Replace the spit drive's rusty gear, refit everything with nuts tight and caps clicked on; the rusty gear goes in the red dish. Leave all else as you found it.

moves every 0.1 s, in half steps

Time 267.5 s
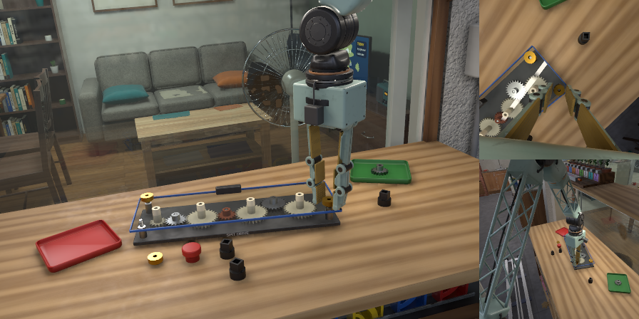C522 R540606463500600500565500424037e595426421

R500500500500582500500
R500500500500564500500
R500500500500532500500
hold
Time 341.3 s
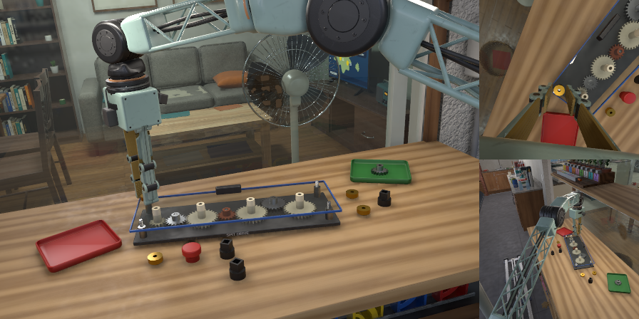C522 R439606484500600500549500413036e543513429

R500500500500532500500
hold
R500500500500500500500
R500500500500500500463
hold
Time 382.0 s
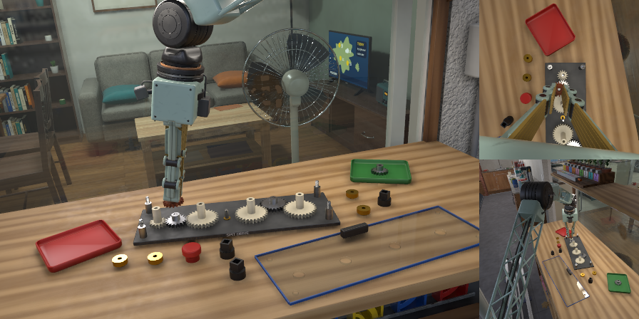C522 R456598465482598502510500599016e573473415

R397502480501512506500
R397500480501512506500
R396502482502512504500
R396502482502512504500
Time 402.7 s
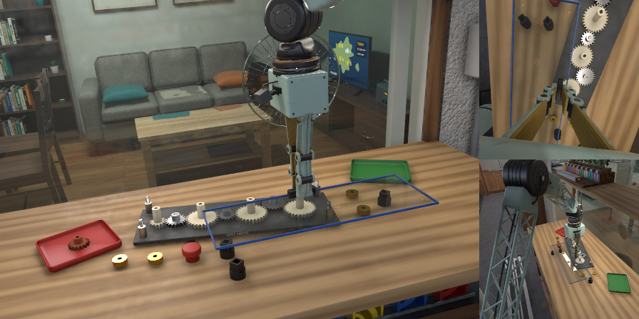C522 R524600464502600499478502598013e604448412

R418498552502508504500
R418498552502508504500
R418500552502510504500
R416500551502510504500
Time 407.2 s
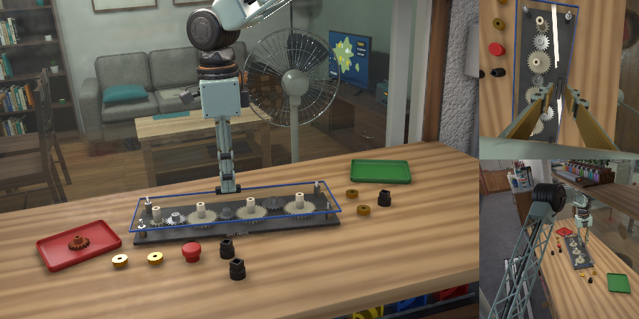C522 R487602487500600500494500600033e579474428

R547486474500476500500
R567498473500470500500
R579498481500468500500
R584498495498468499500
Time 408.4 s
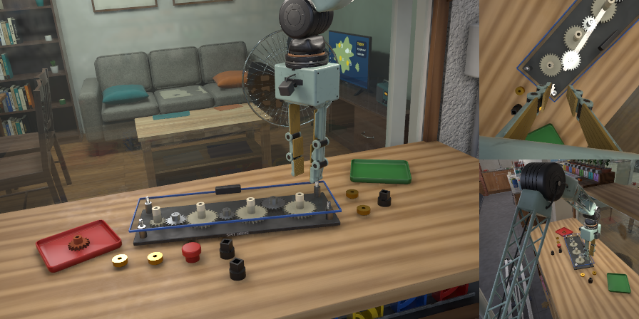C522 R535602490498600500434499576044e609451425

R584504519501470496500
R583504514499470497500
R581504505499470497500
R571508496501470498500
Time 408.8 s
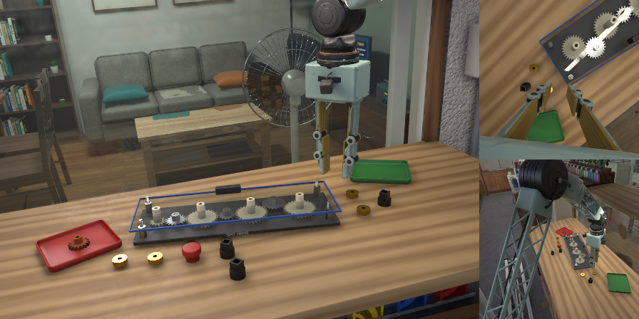C522 R552603493499600499419499559044e619447426

R555512491502472497500
R532522493501482496500
R509534497
R498532499
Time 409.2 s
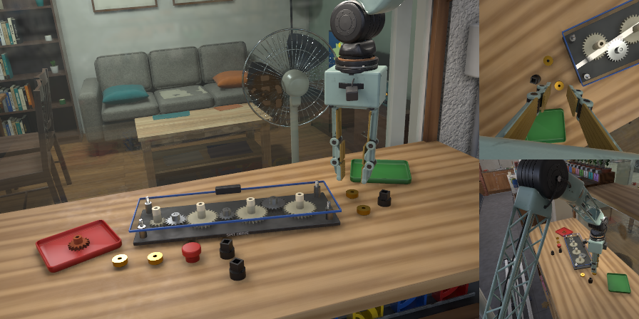C522 R560607491499600500412500547044e621445426

R498526499
R500518500500500500500
R500510500
R500504500
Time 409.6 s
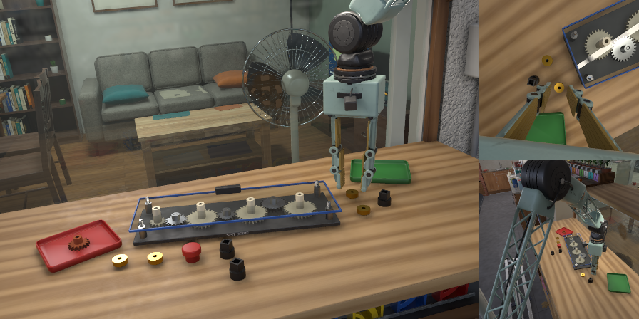C522 R560611491500600500412500547044e619447428

hold
hold
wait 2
R498510499
R497520501
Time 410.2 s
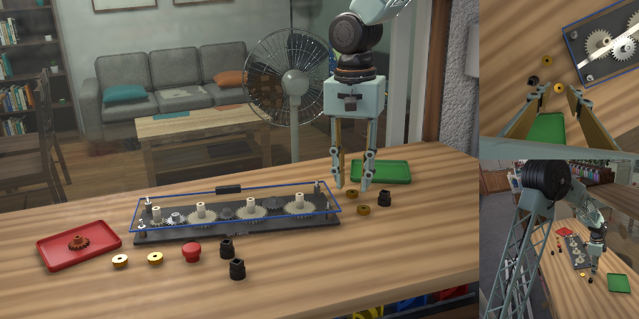C522 R560612491500600500412500547044e619448428

R499526502
R502520501
R500512500
R500508500
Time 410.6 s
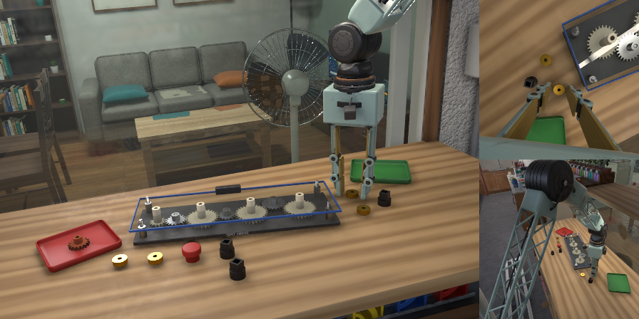C522 R560617491500600500412500547044e617449430

hold
hold
hold
R500500500500500500460
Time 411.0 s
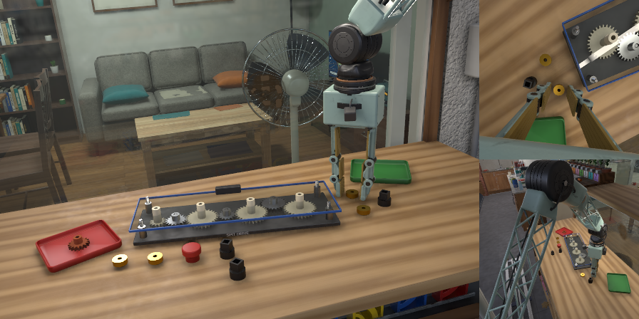C522 R560617491500600500412500547044e617449430

R500500500500500500460
R500500500500500500460
R500500500500500500469
hold
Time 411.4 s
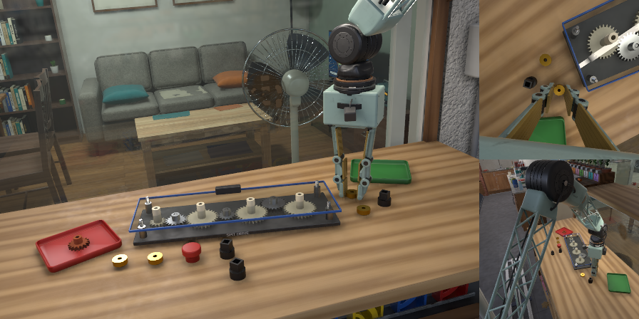C522 R560617491500600500412500547028e617450430

hold
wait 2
R500494500
R498484499500496500500
R496462499500478500500
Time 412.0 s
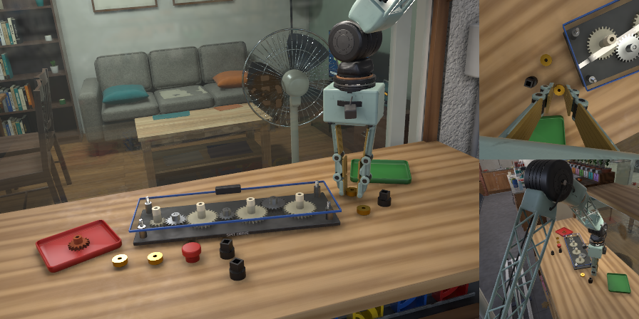C522 R560615491500600500411500545028e618449429

R490444500500460500500
R472432498500450500500
R451436498500448500500
R432456497501446498500
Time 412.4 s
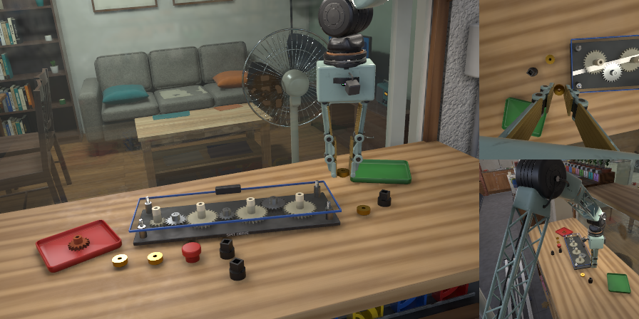C522 R552601491500600500400500509028e619446424

R422484497498448499500
R429502497500448500500
R445504499501452503500
R471506500499468504500
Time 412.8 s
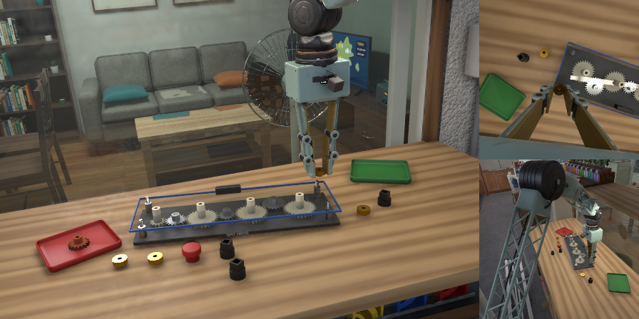C522 R539601490501600500404501473028e611450424

R490508500
R500508500
hold
hold
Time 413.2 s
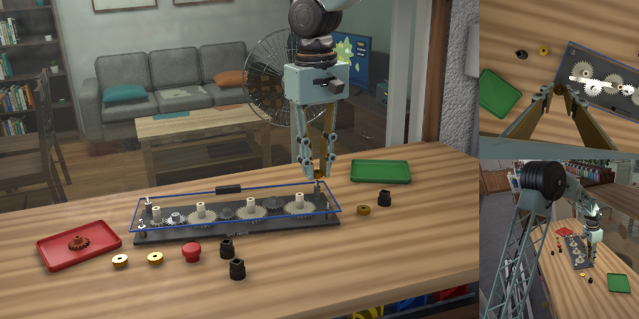C522 R539602490500600500404500471028e611450425

hold
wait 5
R500504500
R500508500
R500512500
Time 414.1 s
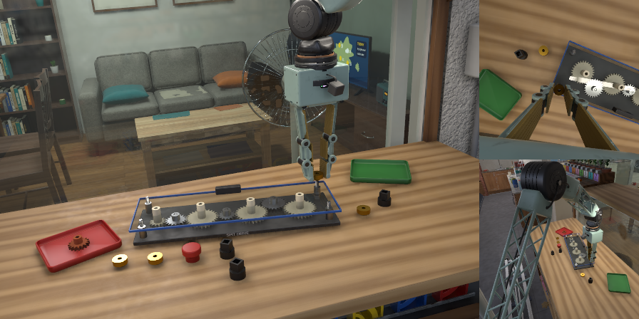C522 R539603490500600500404500472028e610450425

R500514500
R500516500
R500514500
hold
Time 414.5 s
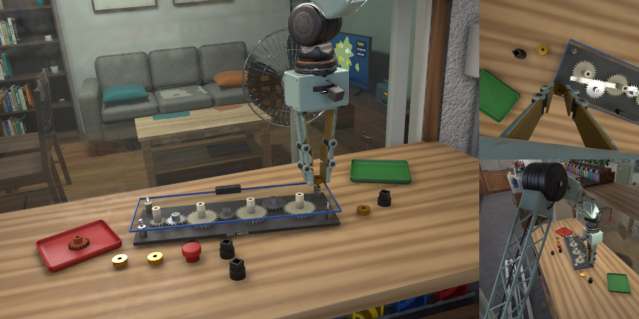C522 R539606490500600500404500472028e609452426

hold
R500502500500534500500
R500502500500568500500
R498502499500584500500
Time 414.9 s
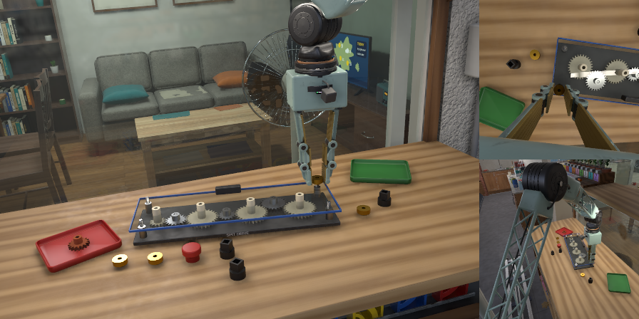C522 R539606490500600500400500503028e609452426

R498502499500586500500
R498502499500586500500
R498502499500584500500
R498502499500584500500
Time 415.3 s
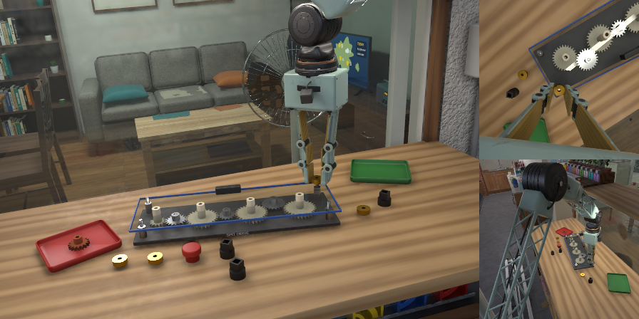C522 R539606490500600500420500560028e609451426

R498502499500584500500
R498502499500586500500
R498502499500584500500
R498502499500584500500
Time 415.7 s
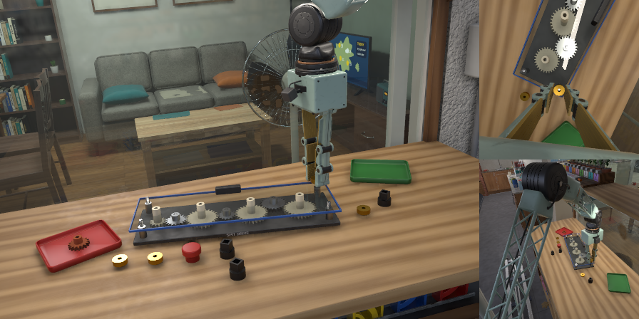C522 R539606490500600500470500595028e609451426

R497502501500584500500
R497502501500586500500
R497502501500584500500
R497502501500584500500
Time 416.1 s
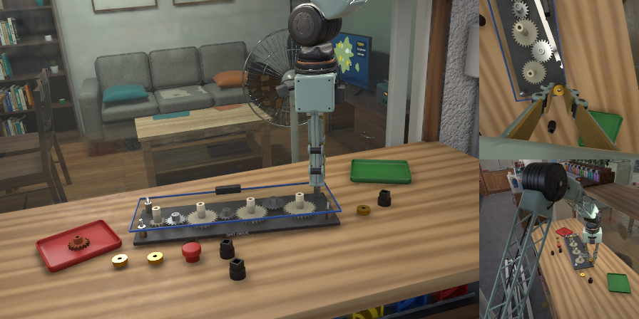C522 R539606490500600500531500595028e609452426

R497502501500584500500
R497502501502586501500
R497502501502586501500
R499502502500584500500
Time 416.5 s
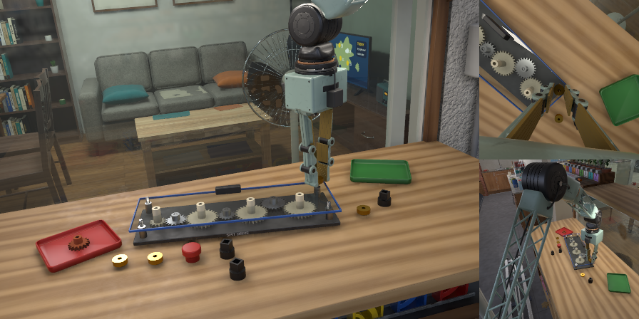C522 R539606490500600500581500559028e609451426

R499502502500584500500
R499502502502584501500
R499502502502584501500
R499502502500584500500
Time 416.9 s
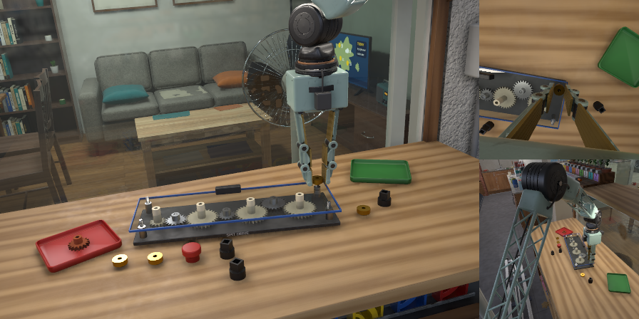C522 R539606490500600500600500502028e609451426

R499502502500586500500
R499502502500586500500
R499502502500584500500
R499502502500584500500
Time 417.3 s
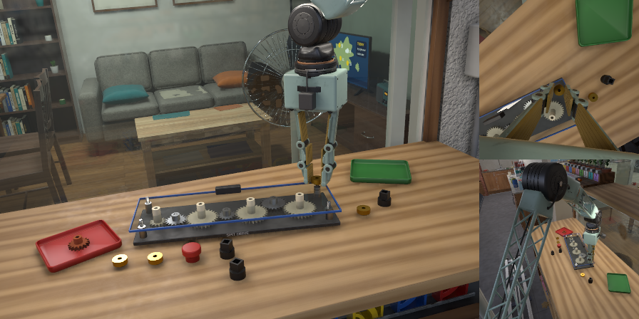C522 R539606490500600500582500443028e609452426

R499502502500584500500
R499502502500584500500
R500502500500584500500
R500502500500582500500
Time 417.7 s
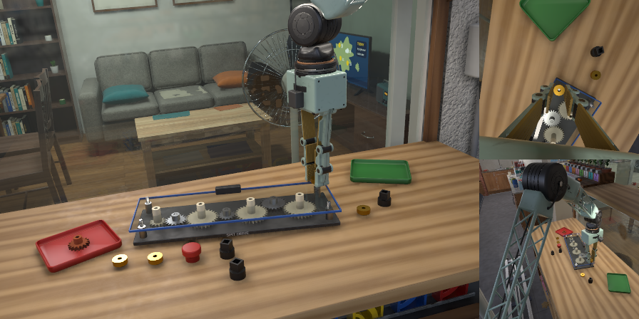C522 R539606490500600500533500406028e609452426

R502502501500582500500
R500502500500584500500
R500502500500584500500
R500502500500580500510
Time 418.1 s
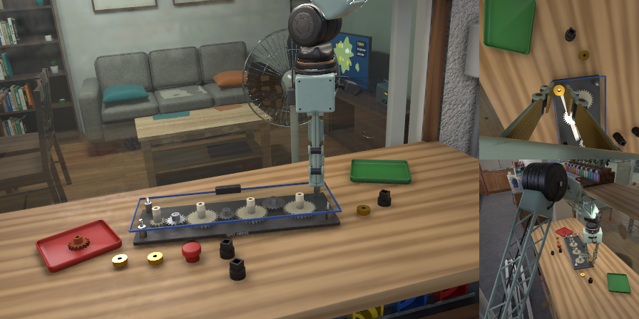C522 R539606490500600500473500404028e609452426

R500502500500554500508
hold
hold
R500500500500496500500
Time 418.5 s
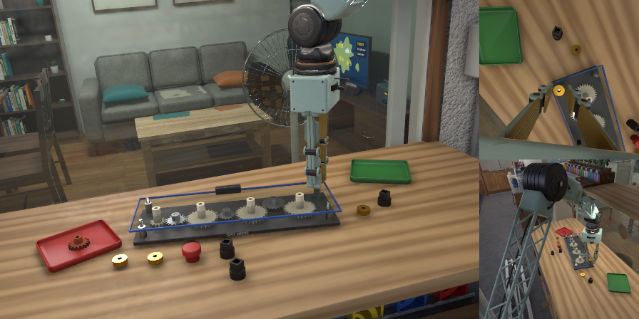C522 R539606490500600500458500409037e609452426

R500500500500468500500
R500500500500436500500
R500498500500418500500
R500498500500416500500
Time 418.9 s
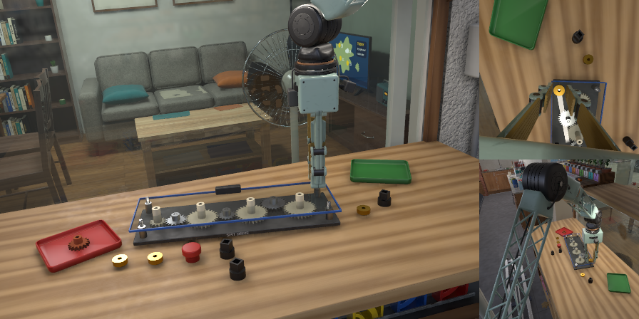C522 R539606490500600500502500400036e609452426

R500500500500416500500
R500500500500416500500
R500500500500416500500
R500500500500416500500
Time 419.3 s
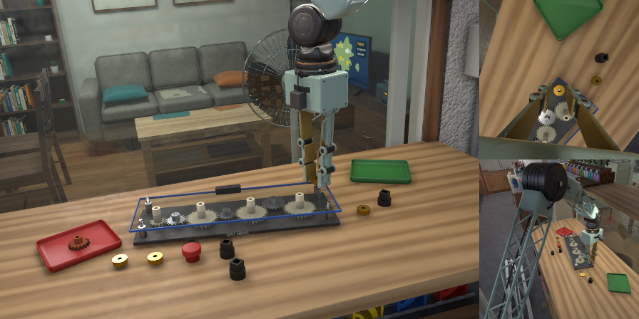C522 R539606490500600500560500420036e609452426

R500500500500416500500
R500500500500416500500
R500498500500418500500
R500500500500416500500
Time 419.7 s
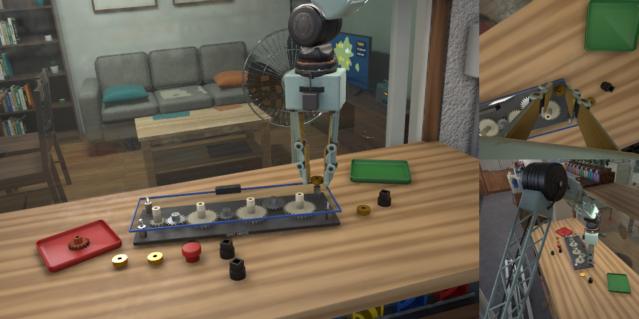C522 R539606490500600500595500470036e609452426

R500500500500416500500
R500500500500416500500
R500500500500416500500
R500500500500416500500
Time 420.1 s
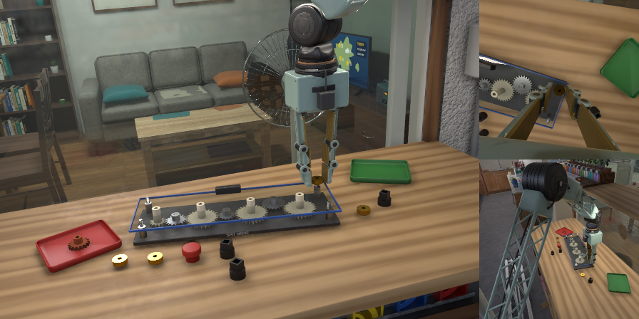C522 R539606490500600500595500531036e609451426

R500500500500418500500
R500500500500418500500
R500498500500416500500
R500500500500416500500
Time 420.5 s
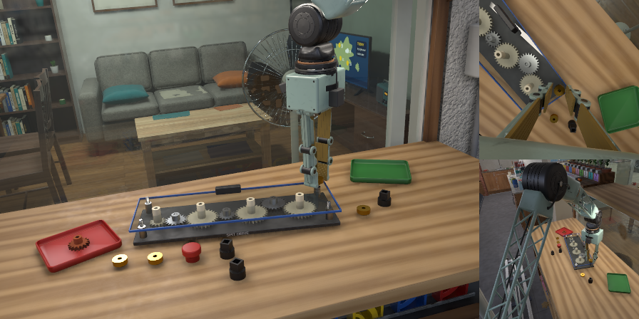C522 R539606490500600500559500580036e609451426

R500500500500416500500
R500500500500416500500
R500498500500416500500
R502498501500416500500
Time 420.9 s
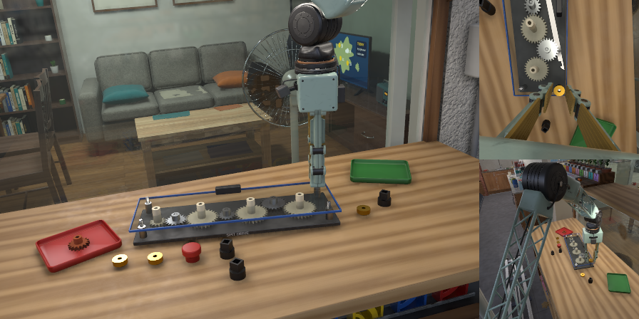C522 R539606490500600500501500600036e609451426

R502500501500418500500
R500500500500418500500
R498500499500416500500
R500500500502416501500
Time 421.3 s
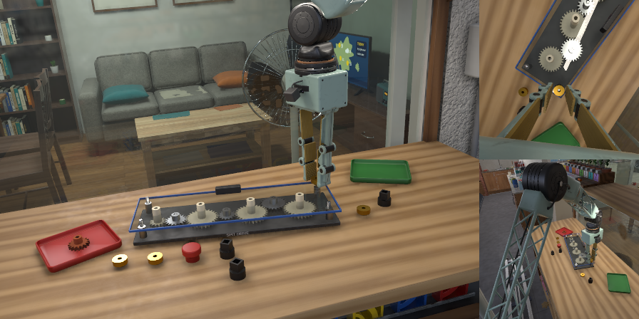C522 R539606490500600500443500582036e609452426

R500500500502418501500
R500500500500418500500
R500500500500416500500
R500500500500416500500
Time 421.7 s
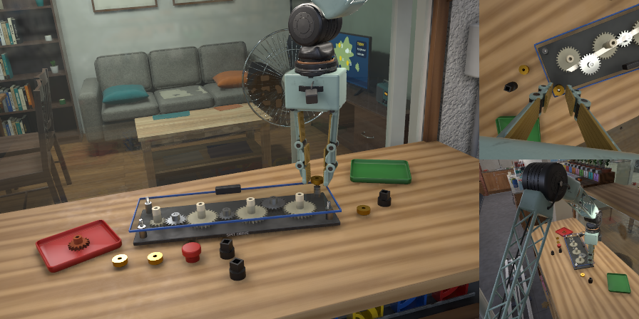C522 R539606490500600500406500534037e609451426

R500498500500416500500
R499500502500416500500
R500500500500418500500
R500500500500444500500
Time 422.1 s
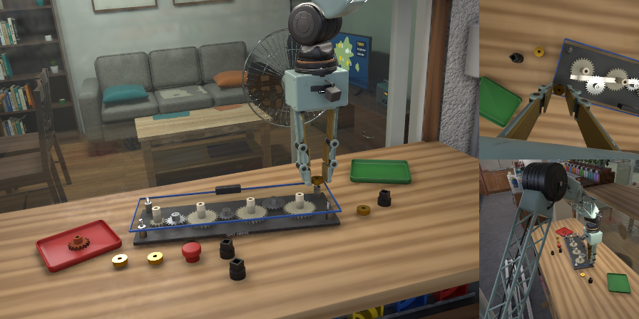C522 R539606490500600500403500475036e609451426

R500500500
hold
R501500498500500500463
R500500500
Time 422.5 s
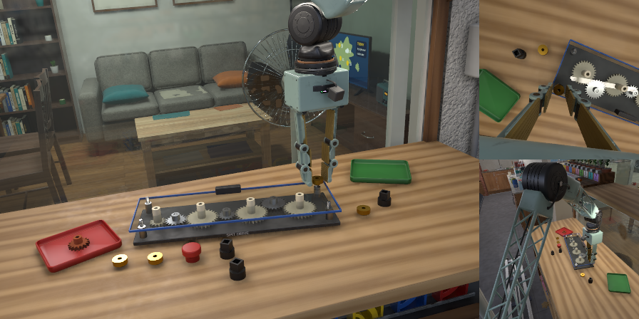C522 R539606490500600500404500471037e609451426

hold
hold
hold
hold
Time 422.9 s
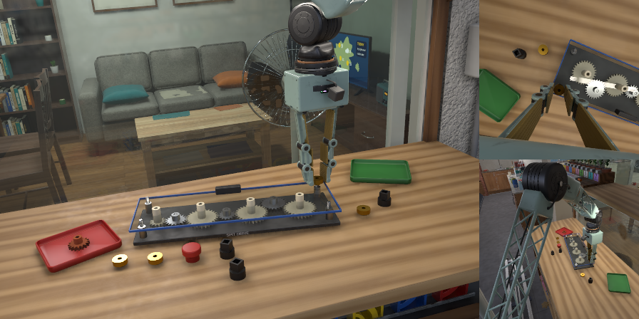C522 R539606490500600500404500471029e609451426

hold
hold
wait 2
R500500500500536500500
R500500500500570500500
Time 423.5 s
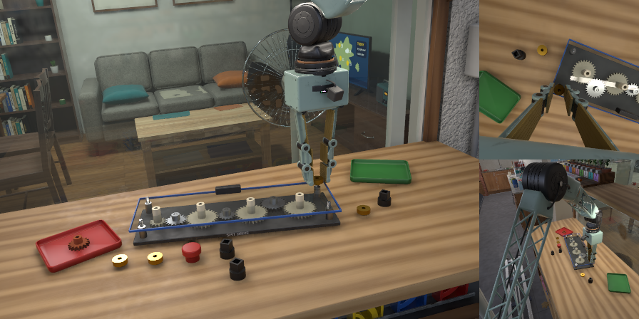C522 R539606490500600500402500480028e609451426

R500500500500584500500
R498500499500582500500
R498500499500582500500
R498500499500584500500
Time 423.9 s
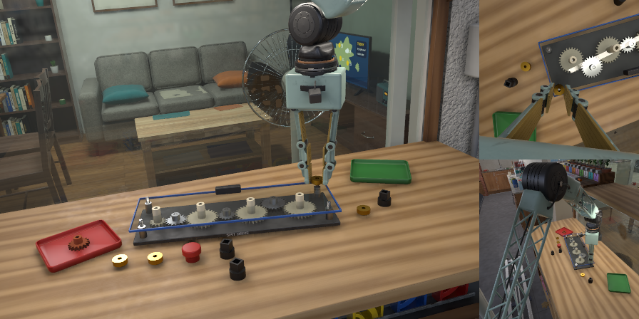C522 R539606490500600500409500541028e609451426

R500500500500584500500
R498500499500584500500
R498500499500584500500
R498500499500584500500
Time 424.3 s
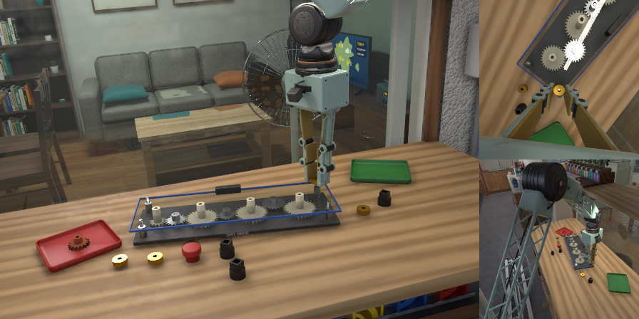C522 R539606490500600500450500586028e609451426

R498500499500584500500
R497500501500584500500
R497500501500584500500
R497500501500584500500
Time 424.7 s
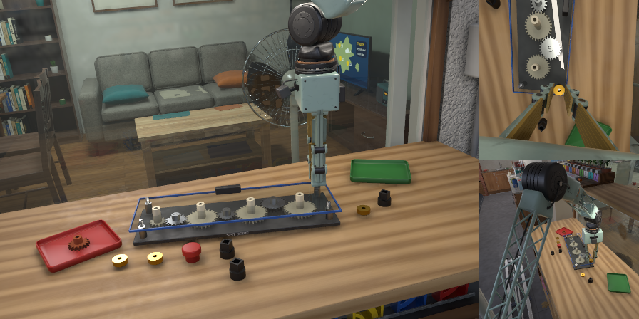C522 R539606490500600500509500600028e609451426

R497500501500582500500
R499500502500582500500
R499500502502584501500
R499500502502584501500
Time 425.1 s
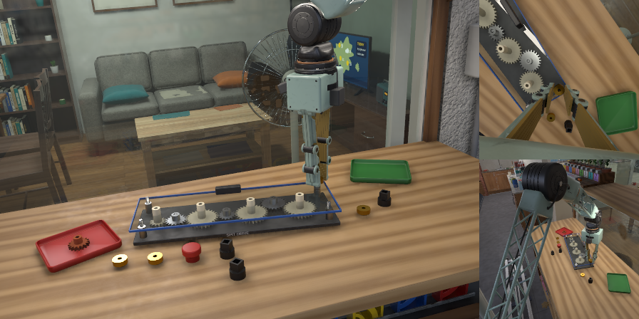C522 R539606490500600500565500576028e609451426

R497500501500584500500
R499500502500584500500
R499500502502584501500
R499500502502584501500
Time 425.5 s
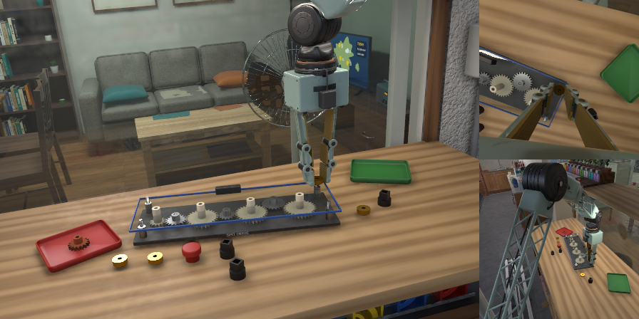C522 R539606490500600500597500524028e609451426

R499500502500582500500
R499500502500582500500
R499500502500584500500
R499500502500584500500
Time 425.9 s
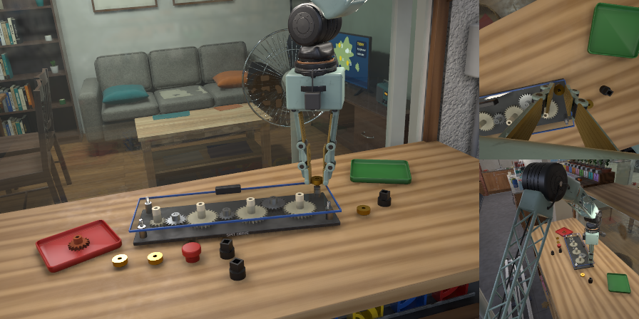C522 R539606490500600500593500463028e609452426

R499500502500584500500
R499500502500584500500
R500500500500584500500
R500500500500584500500
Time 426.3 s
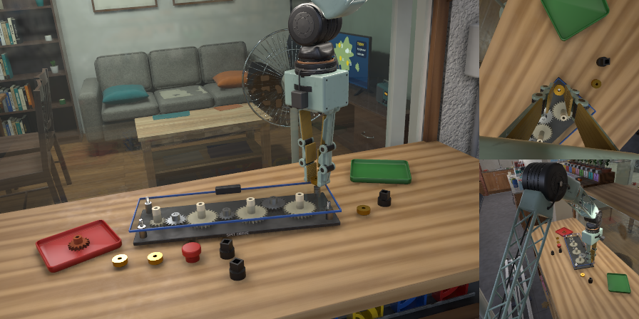C522 R539606490500600500554500416028e609451426

R500500500500584500500
R500500500500584500500
R500500500500584500500
R500500500500582500500
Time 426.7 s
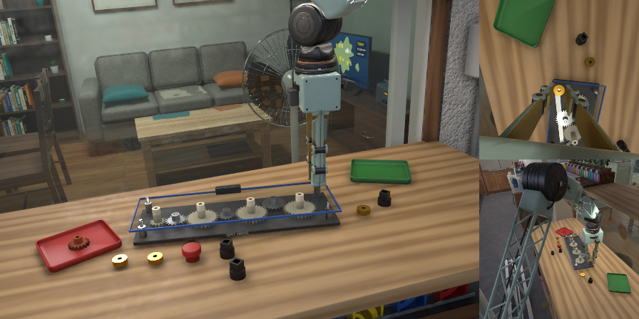C522 R539606490500600500495500400028e609451426

R500500500500580500510
R500500500500552500508
R500500500500520500500
hold
